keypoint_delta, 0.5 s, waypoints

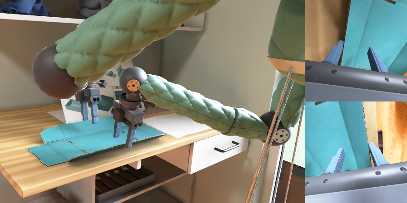R -72 376 931, -13 98 14, 66 19 -72, 58. L -212 370 1086, 13 98 -14, 66 -19 -73, 58. Base. Camera 1221, 2 25 97, 100 -7 0

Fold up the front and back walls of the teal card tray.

R495497506501499500494499507 L506498494499498501505499494
